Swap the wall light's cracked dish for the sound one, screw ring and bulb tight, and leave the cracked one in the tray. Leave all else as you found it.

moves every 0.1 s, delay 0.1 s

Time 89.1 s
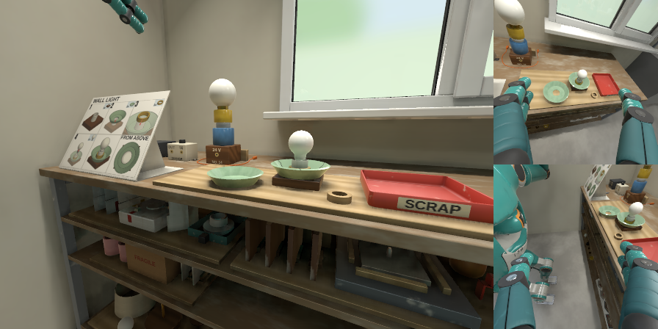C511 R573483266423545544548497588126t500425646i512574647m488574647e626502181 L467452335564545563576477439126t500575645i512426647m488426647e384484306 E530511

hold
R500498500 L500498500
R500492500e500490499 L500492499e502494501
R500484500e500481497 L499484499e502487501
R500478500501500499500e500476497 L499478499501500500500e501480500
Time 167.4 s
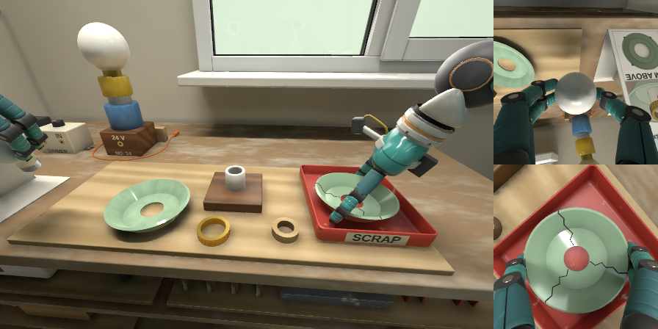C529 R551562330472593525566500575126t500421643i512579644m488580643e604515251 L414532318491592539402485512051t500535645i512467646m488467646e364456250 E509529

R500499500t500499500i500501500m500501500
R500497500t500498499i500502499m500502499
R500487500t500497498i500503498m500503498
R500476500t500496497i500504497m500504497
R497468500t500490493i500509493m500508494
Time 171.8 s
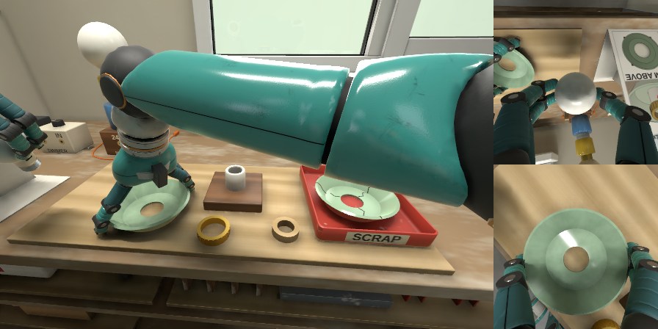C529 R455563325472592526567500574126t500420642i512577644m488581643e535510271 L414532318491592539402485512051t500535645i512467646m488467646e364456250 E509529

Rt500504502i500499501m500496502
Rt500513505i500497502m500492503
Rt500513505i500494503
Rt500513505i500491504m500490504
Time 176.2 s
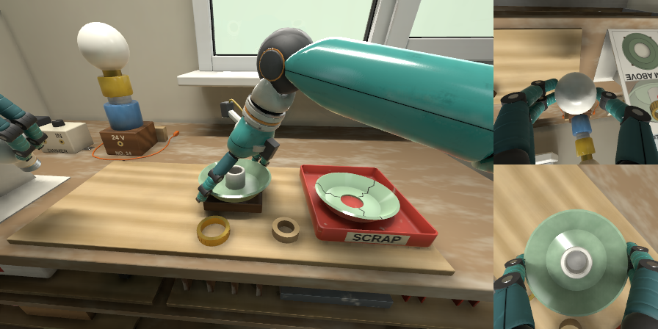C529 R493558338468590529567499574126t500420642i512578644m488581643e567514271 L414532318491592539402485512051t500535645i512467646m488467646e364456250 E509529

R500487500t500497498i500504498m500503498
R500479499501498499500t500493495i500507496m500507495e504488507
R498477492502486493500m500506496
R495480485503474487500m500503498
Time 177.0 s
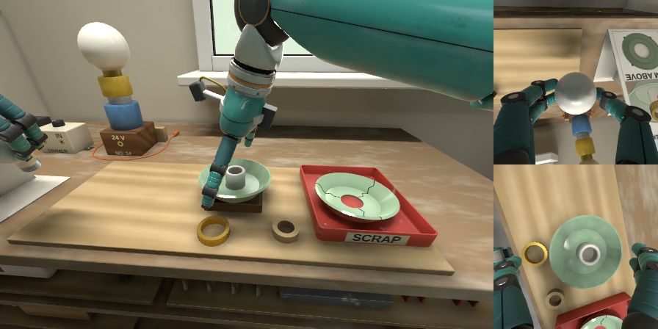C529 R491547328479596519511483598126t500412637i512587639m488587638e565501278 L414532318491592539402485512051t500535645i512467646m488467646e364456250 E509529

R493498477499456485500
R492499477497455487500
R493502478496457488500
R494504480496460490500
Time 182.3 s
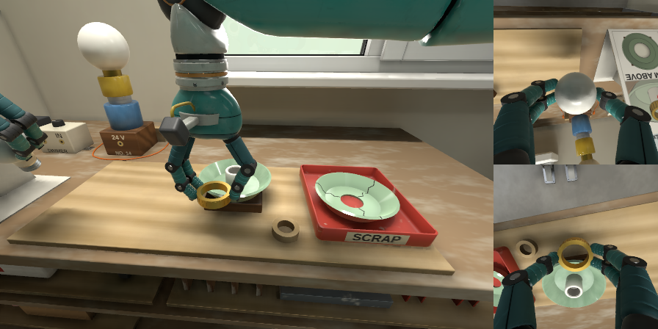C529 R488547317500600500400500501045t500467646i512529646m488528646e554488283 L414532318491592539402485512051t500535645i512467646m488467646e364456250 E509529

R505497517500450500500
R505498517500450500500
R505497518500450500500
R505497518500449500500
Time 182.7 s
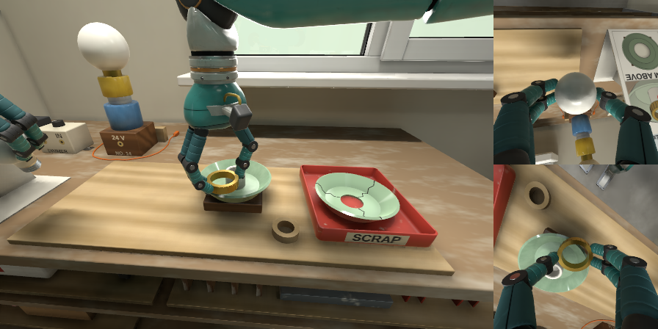C529 R490546325500600500427500432045t500467646i512529646m488528646e552484284 L414532318491592539402485512051t500535645i512467646m488467646e364456250 E509529

R506498517500449500500
R505498517500450500500
R505498517500451500500
R505500516500454500500
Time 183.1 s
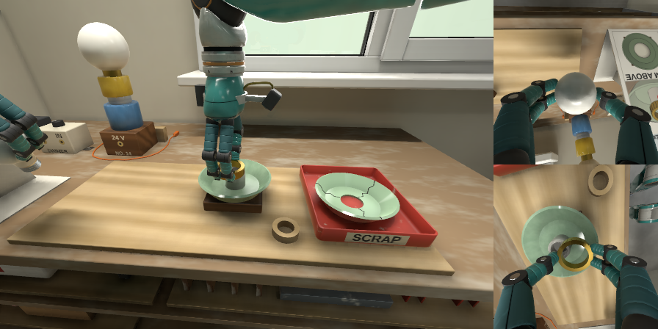C529 R492546332500600500495500400045t500467646i512529646m488528646e549482284 L414532318491592539402485512051t500535645i512467646m488467646e364456250 E509529

R504501513501462500500
R502502509501473500500
R501502505500486500500
R500501502500495500500
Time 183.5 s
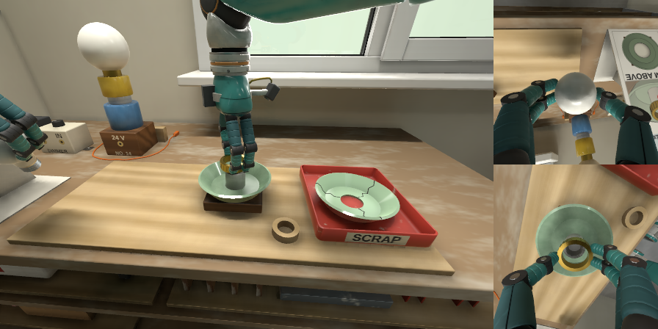C529 R494546337500600500544500410045t500467646i512529646m488528646e546481284 L414532318491592539402485512051t500535645i512467646m488467646e364456250 E509529

Re501496501
hold
hold
R501503499
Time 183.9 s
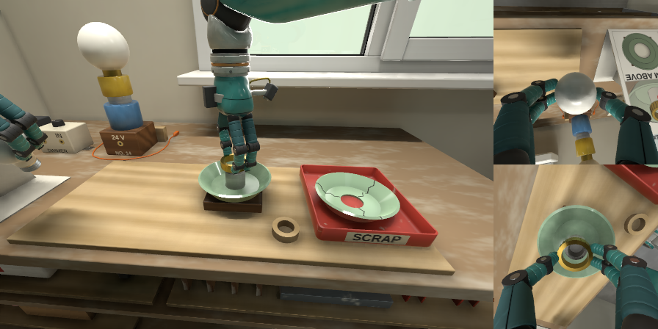C529 R494546337500600500546500411045t500467646i512529646m488528646e546480284 L414532318491592539402485512051t500535645i512467646m488467646e364456250 E509529

R501507498
R500511499
R500513499
R500514499
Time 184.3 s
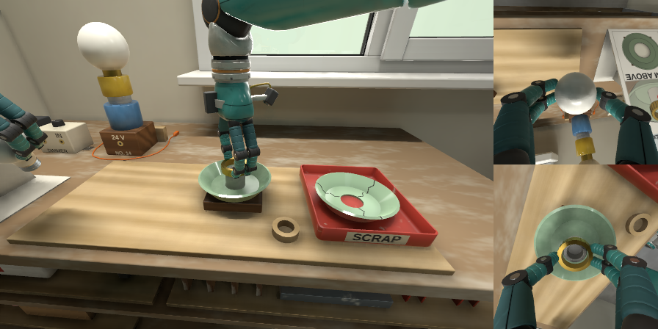C529 R494550337500600500545500411045t500467646i512529646m488528646e546483284 L414532318491592539402485512051t500535645i512467646m488467646e364456250 E509529

R500514500
R500509500
hold
hold
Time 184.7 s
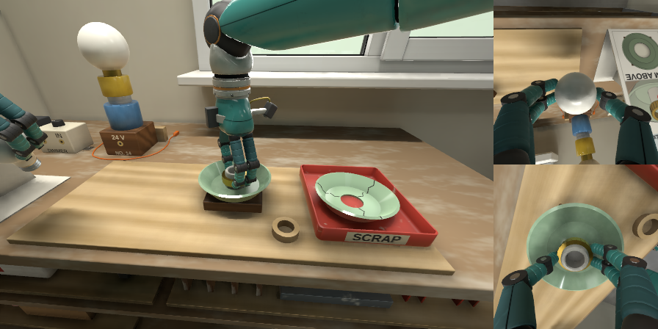C529 R494554337500600500545500411045t500467645i512529646m488528646e545485283 L414532318491592539402485512051t500535645i512467646m488467646e364456250 E509529

R500501499500510500500
R500501500500522500500
R499501500500537500500
R499501500500550500500
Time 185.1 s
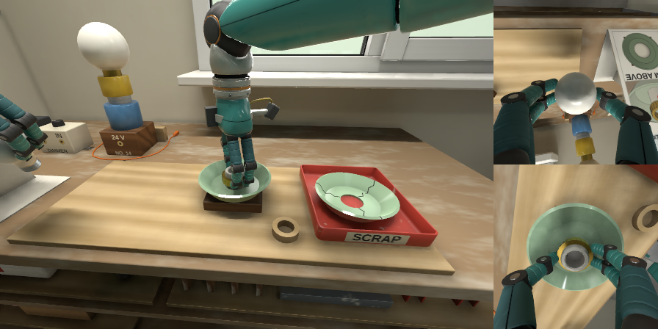C529 R494554337500600500524500403045t500467645i512529646m488528646e544485283 L414532318491592539402485512051t500535645i512467646m488467646e364456250 E509529

R499501500500557500500
R499501500500558500500e498500500
R500501500500558500500
R500501500500558500500
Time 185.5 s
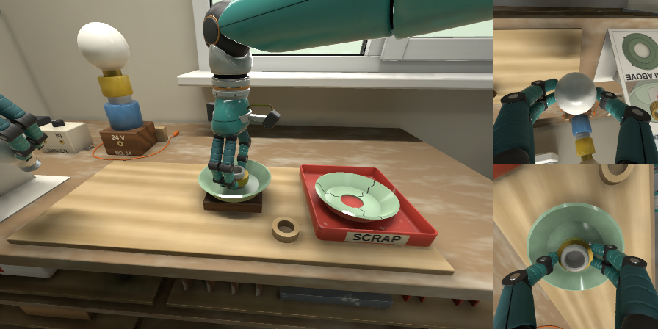C529 R494554337500600500444500417045t500467645i512529646m488528646e544486283 L414532318491592539402485512051t500535645i512467646m488467646e364456250 E509529

R500501500500558500500
R500501500500557499500
R500501500500557499500e498500499
R500501500501557500500
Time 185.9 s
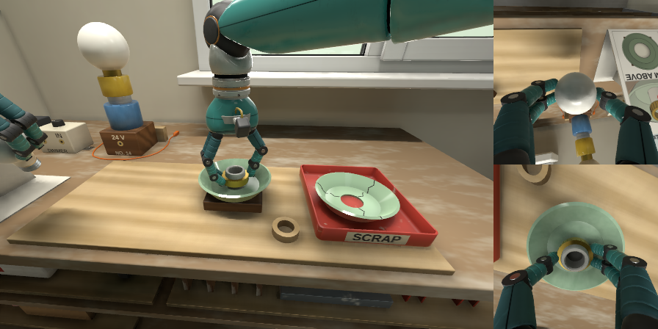C529 R494554337500600500400500490045t500467645i512529646m488528646e543487283 L414532318491592539402485512051t500535645i512467646m488467646e364456250 E509529

R500501500501557500500
R501501500500557500500
R500501500500557500500
R500501500500557500500e499501499
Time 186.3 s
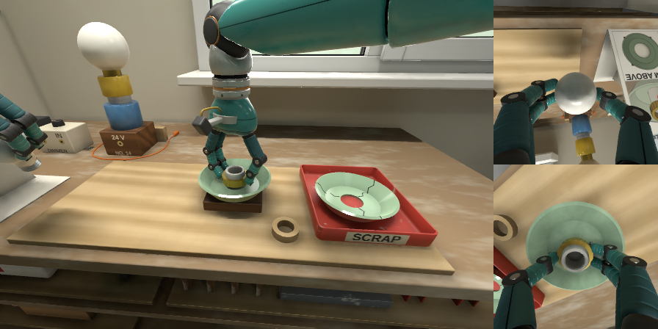C529 R494555338500600500428500570045t500467645i512529646m488528646e543488282 L414532318491592539402485512051t500535645i512467646m488467646e364456250 E509529

R501501499500557500500
R500501499500557500500
R500501499500557500500
R500501499500557500500
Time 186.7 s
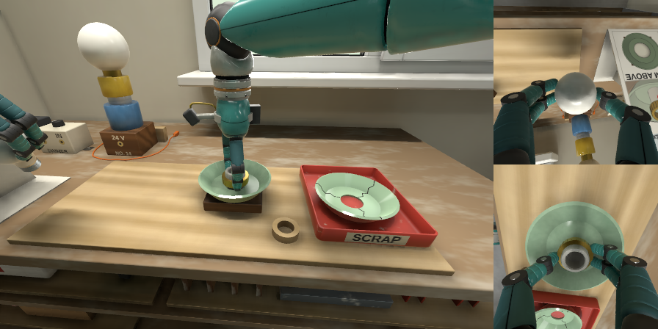C529 R494555338500600500507500600045t500467645i512529646m488528646e544490282 L414532318491592539402485512051t500535645i512467646m488467646e364456250 E509529

R500501499500557500500e501502500
R500501499500557500500
R500501499500557500500
R499501499500557500500
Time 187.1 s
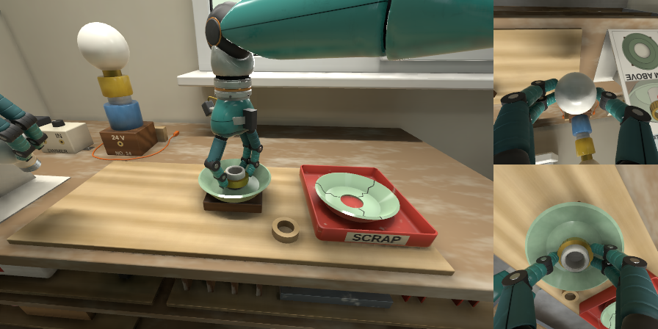C529 R494555337500600500581500559045t500467645i512529646m488528646e544491281 L414532318491592539402485512051t500535645i512467646m488467646e364456250 E509529

R499501499500558500500
R499501499500556500500e500502499
R499501499500546500500
R499501499500532500500
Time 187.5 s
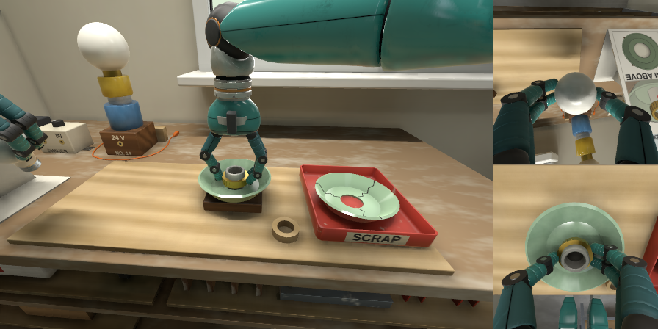C529 R494555337500600500598500479045t500467645i512529646m488528646e544493281 L414532318491592539402485512051t500535645i512467646m488467646e364456250 E509529

R499501499500518500500
hold
hold
hold
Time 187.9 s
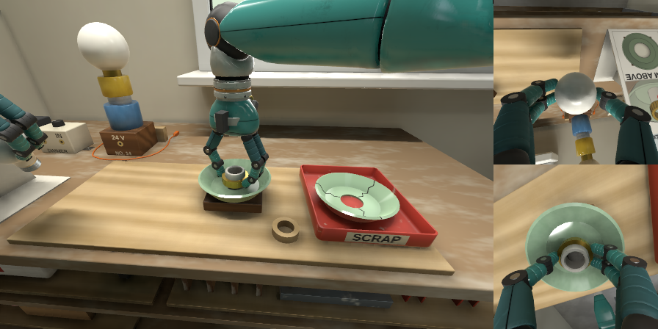C529 R494555337500600500590500457045t500467645i512529646m488528646e543493281 L414532318491592539402485512051t500535645i512467646m488467646e364456250 E509529

R499500500t500511498i500491499m500492499
Rt500499500i500499500m500499500
R499499499500498500500t500498500i500501500m500501500
R500500499500494500500t500497500i500502500m500502500
R500500500500483500500t500497500i500503500m500504500
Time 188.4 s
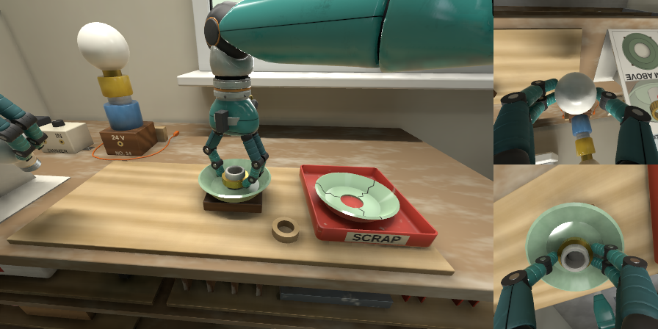C529 R494555337500600500591500459049t500465646i512531647m488530647e543493281 L414532318491592539402485512051t500535645i512467646m488467646e364456250 E509529

R500500501500472500500t500493500i500509500m500510500
R500500501500460500500i500511500m500510500
R500500500500450500500t500496500i500508500
R500500500500446500500i500503500
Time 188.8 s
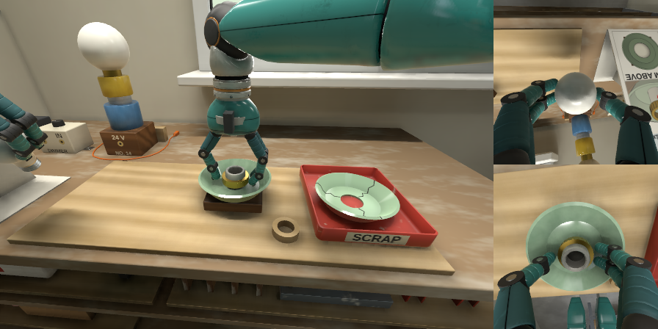C529 R494555337500600500600500508063t500459646i512540647m488538647e544492281 L414532318491592539402485512051t500535645i512467646m488467646e364456250 E509529

R500500500499446500500e500493502
R500500500499446500500m500501500
R500500501500446500500
R501501500500446500500
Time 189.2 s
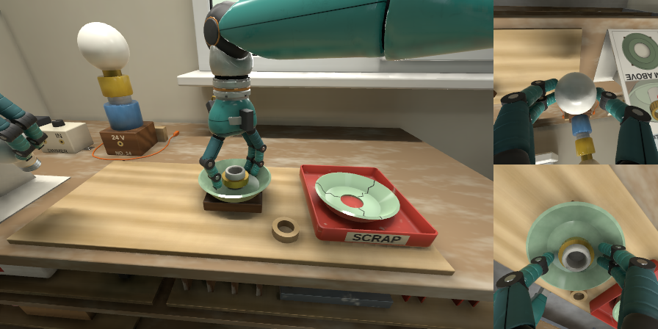C529 R494555337500600500562500578065t500458646i512541647m488540647e544490282 L414532318491592539402485512051t500535645i512467646m488467646e364456250 E509529

R501500500500445500500
R500500500500446500500
R500500500499446500500e500494502
R500500500499446500500
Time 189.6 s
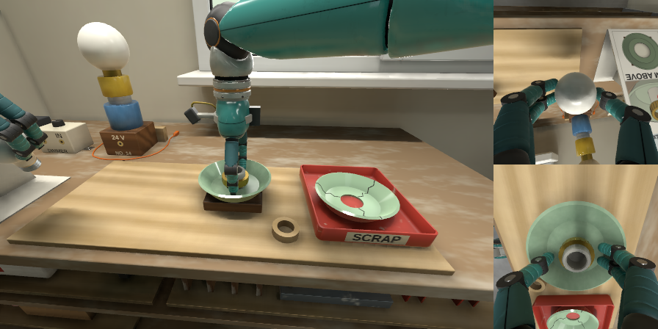C529 R494555337500600500484500599065t500458646i512541647m488541647e544489282 L414532318491592539402485512051t500535645i512467646m488467646e364456250 E509529

R501500501500445500500
R500500500500445500500
R500500500500446500500
R500500500499446500500
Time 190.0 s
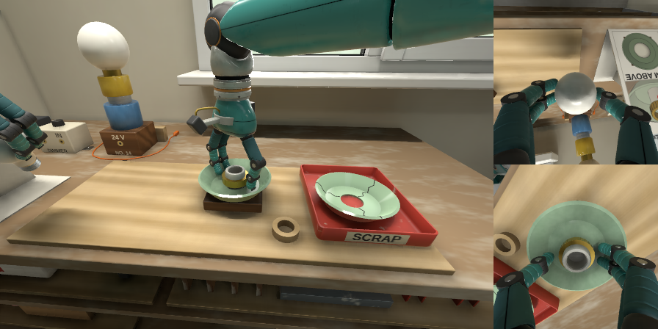C529 R494555337500600500416500555065t500458646i512541647m488541647e545488283 L414532318491592539402485512051t500535645i512467646m488467646e364456250 E509529

R500500500499446500500
R500500500500445500500e500495501
R500500501500446500500
R500500501500446500500
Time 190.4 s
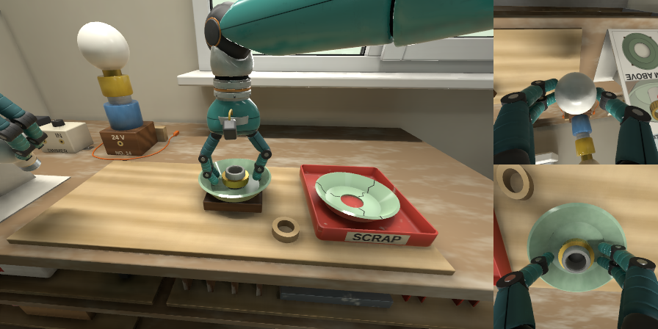C529 R494555337500600501403500476065t500458646i512541647m488541647e544486283 L414532318491592539402485512051t500535645i512467646m488467646e364456250 E509529

R500501499499446500500
R500500500499446500500
R500500501500447500500
R499500500500457500500e501496501
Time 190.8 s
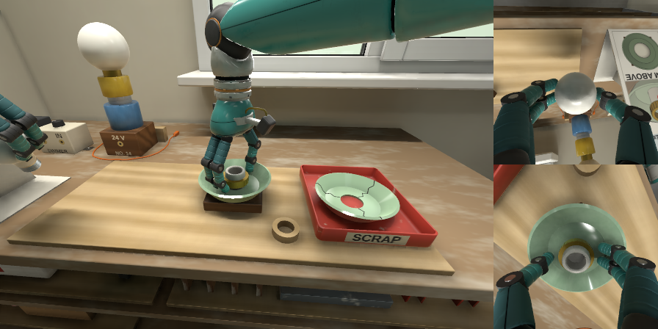C529 R494555337500600500452500412065t500458646i512541647m488541647e544486283 L414532318491592539402485512051t500535645i512467646m488467646e364456250 E509529

R500500500500468500500
R500500500500482500500
R500500500
hold
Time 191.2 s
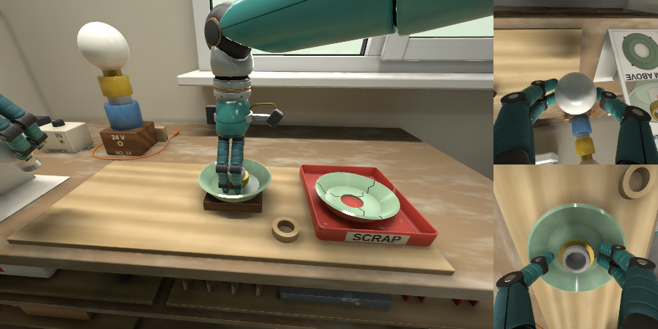C529 R494555337500600500490500400065t500458646i512541647m488541647e544485283 L414532318491592539402485512051t500535645i512467646m488467646e364456250 E509529

hold
Rt500508500i500492500m500492500
Rt500512500i500488500m500488500
Rt500512500i500488500m500488500
Rt500511500i500488500m500489500
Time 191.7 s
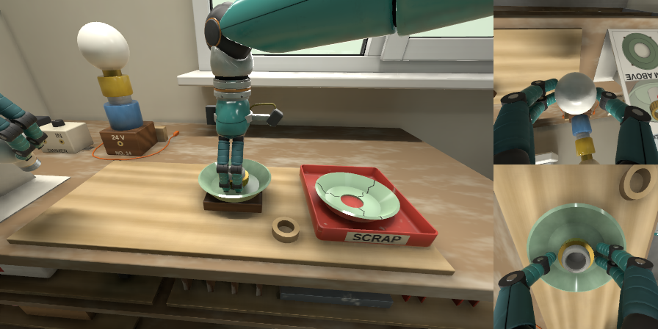C529 R494555337500600500490500401050t500466646i512534647m488533647e544485283 L414532318491592539402485512051t500535645i512467646m488467646e364456250 E509529

Rt500504499i500498499m500498499
Rt500512497i500493498m500492498
Rt500519494i500488496m500487496
Rt500519494
R500500500500505500500t500522493i500485496m500483496
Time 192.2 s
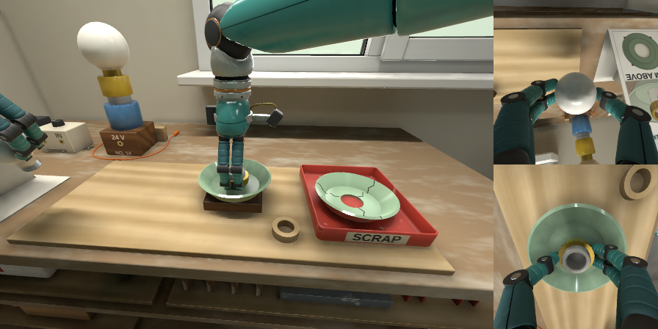C529 R494555337500600500490500401045t500468645i512530647m488531646e544485283 L414532318491592539402485512051t500535645i512467646m488467646e364456250 E509529

R500500500500514500500t500521494
R500500500500528500500
R500501499500543500500
R500501499500552500500
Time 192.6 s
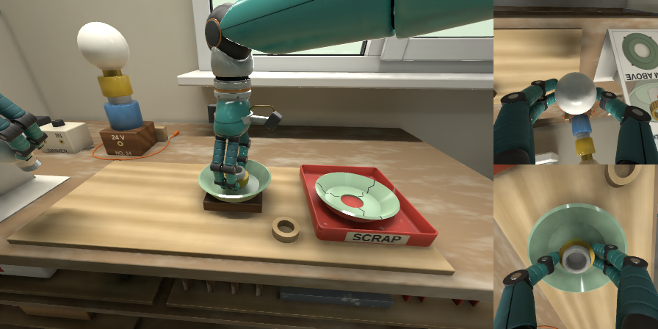C529 R494555337500600500450500413045t500469645i512530646m488531646e544486283 L414532318491592539402485512051t500535645i512467646m488467646e364456250 E509529

R500501500500555500500e500500500 Li500514498m500515496
R500501500500555500500
R500501500501555500500
R500501500501556500500
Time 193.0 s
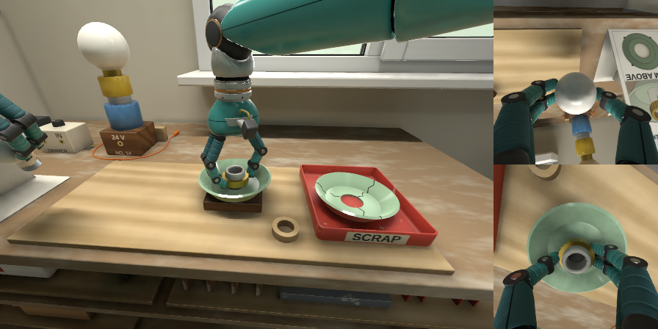C529 R494555337500600500402500479045t500469645i512530646m488531646e545487283 L414532318491592539402485512051t500535645i512467646m488468646e364456250 E509529

R500501500500556500500
R500501500500555500500
R500501500500556499500e498500499
R500501500500556500500
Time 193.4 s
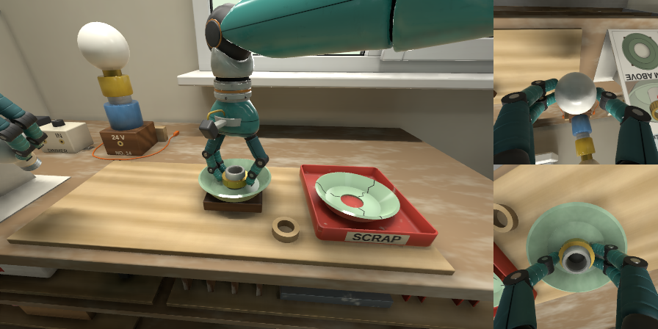C529 R494555337500600500419500559045t500469645i512530646m488531646e544488282 L414532318491592539402485512051t500535645i512467646m488468646e364456250 E509529

R500501500500556500500
R500500500500556500500
R500500500500556500500
R500501500500555499500e498500499
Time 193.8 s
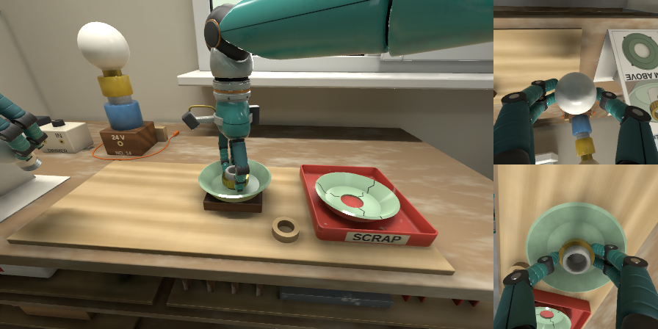C529 R494555337500600500491500600045t500469645i512530646m488531646e544490282 L414532318491592539402485512051t500535645i512467646m488468646e364456250 E509529

R500501500500555499500
R501500500500556500500
R501500500500556500500
R500501500500555500500
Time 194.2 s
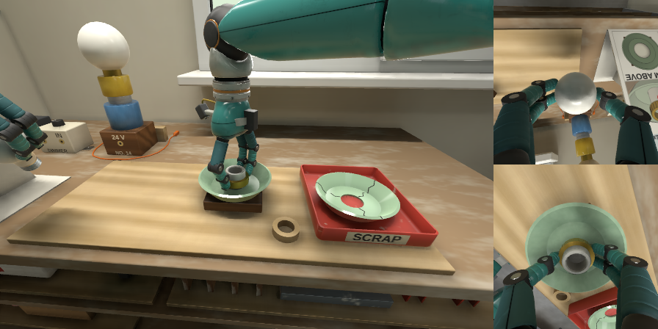C529 R494556337500600500568500573045t500469645i512530646m488531646e543491281 L414532318491592539402485512051t500535645i512467646m488468646e364456250 E509529

R500501500501556500500
R500500500500556500500e499501499
R500500500500556500500
R500500500500549499500
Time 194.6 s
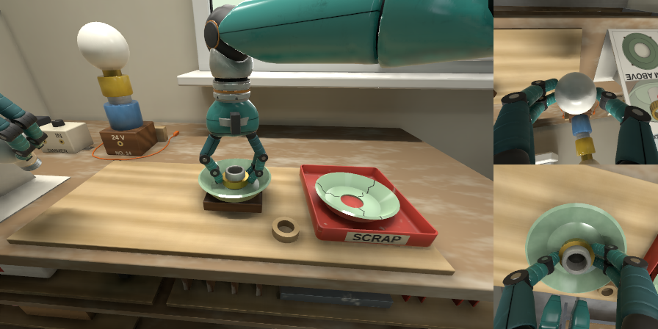C529 R494556337500600500600500497045t500469645i512530646m488531646e542492281 L414532318491592539402485512051t500535645i512467646m488468646e364456250 E509529

R500500499500539500500
R500500499500525500500
R500500499500511500500
hold
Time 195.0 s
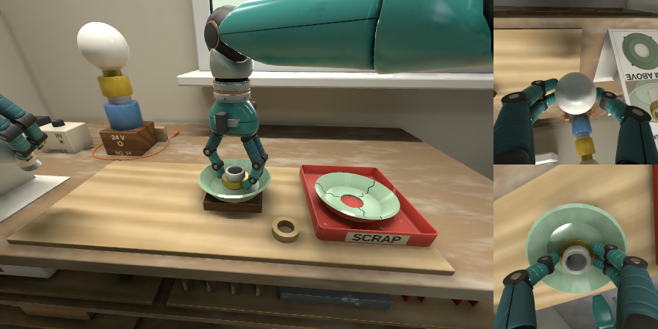C529 R494556337500600500590500457045t500469645i512530646m488531646e542493280 L414532318491592539402485512051t500535645i512467646m488468646e364456250 E509529

hold
Rt500516496i500489498m500487497
R500499499t500505499i500496499m500496499
R500499499500498500500t500499500i500501500m500501500
R500499499500494500500t500498500i500502500m500502500
R500500499500483500500t500497500i500503500m500503500
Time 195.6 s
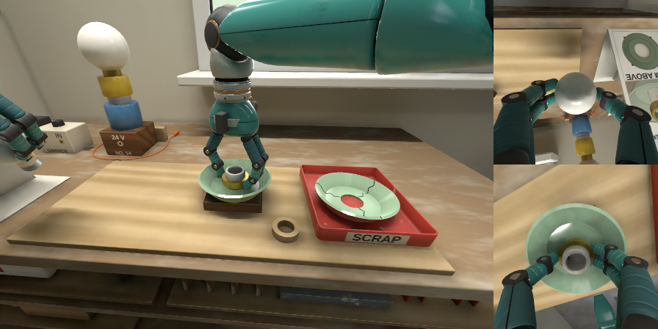C529 R494556337500600500592500460049t500466646i512531647m488532647e542493280 L414532318491592539402485512051t500535645i512467646m488468646e364456250 E509529

R499500500500471500500t500497500i500504500m500504500
R500500500500460500500t500492500i500509500m500508500e500494502
R500500500500451500500
R500500500500446500500t500495500
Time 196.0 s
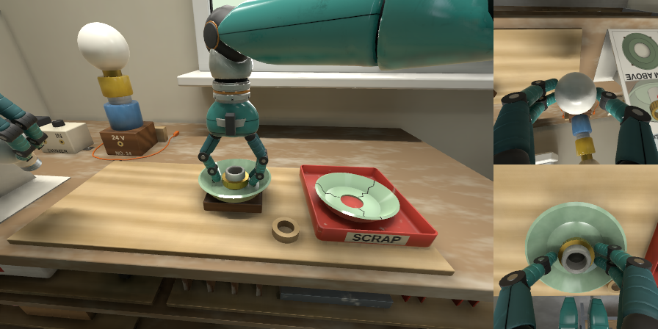C529 R494556337500600500599500517062t500460646i512539647m488539647e543492281 L414532318491592539402485512051t500535645i512467646m488468646e364456250 E509529

R500500500499445500500
R500499500499446500500
R500500500500447500500
R501501499500447500500e505496503
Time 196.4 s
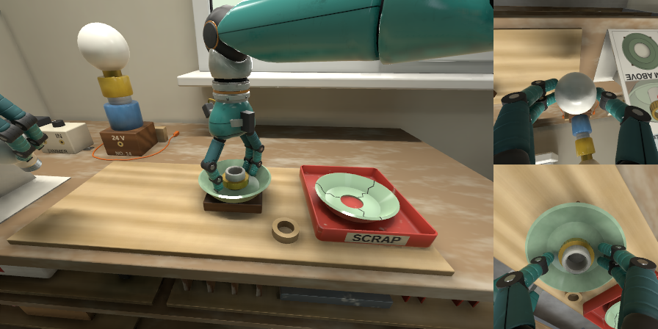C529 R494556337500600500554500584065t500458646i512541647m488540646e543491281 L414532318491592539402485512051t500535645i512467646m488468646e364457250 E509529

R501500499500446500500
R501500500500445500500
R501499500499445500500
R500500500499446500500
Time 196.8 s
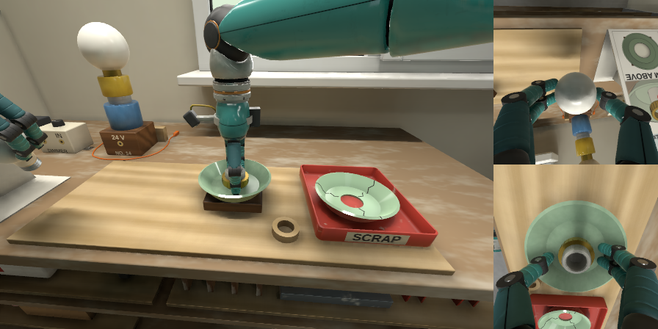C529 R494556337501600500475500597065t500458646i512541647m488540646e544489282 L414532318491592539402485512051t500535645i512467646m488468646e364456250 E509529

R500500500499446500500
R500500500500446500500
R500500500500446501500e502495501
R501501500499445500500
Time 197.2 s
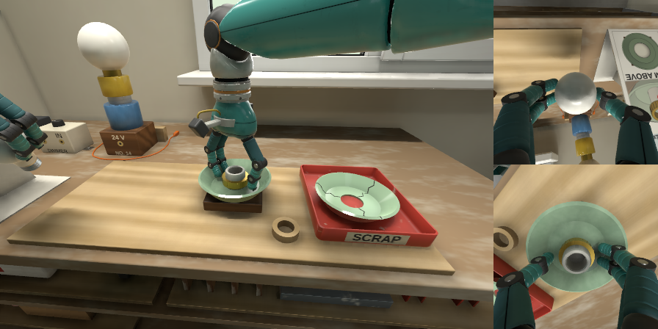C529 R494556337500600500412500547065t500458646i512541647m488540646e545488282 L414532318491592539402485512051t500535645i512467646m488468646e364456250 E509529

R500500501500445500500
R499501500500445500500
R500499501500446500500
R500499501499446500500
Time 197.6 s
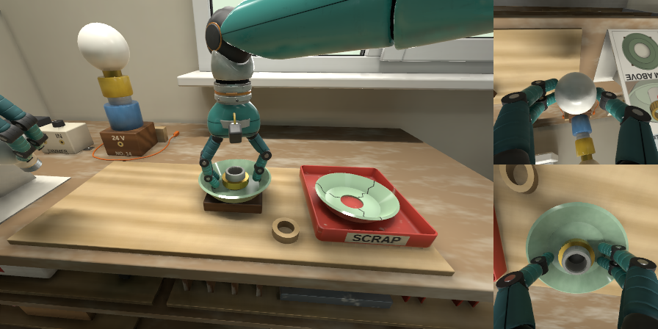C529 R494556337500600500406500467065t500458646i512541647m488540646e544488282 L414532318491592539402485512051t500535645i512467646m488468646e364457250 E509529

R500500500499446500500e500496502
R500500500500446500500
R500500501500447500500
R500499501500456500500
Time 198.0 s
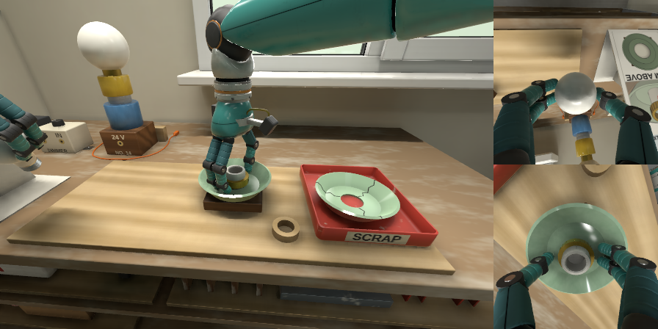C529 R494555338500600500460500408065t500458646i512541647m488540646e544486283 L414532318491592539402485512051t500535645i512467646m488468646e364456250 E509529

R500500499500468500500
R500501499500482500500
hold
hold
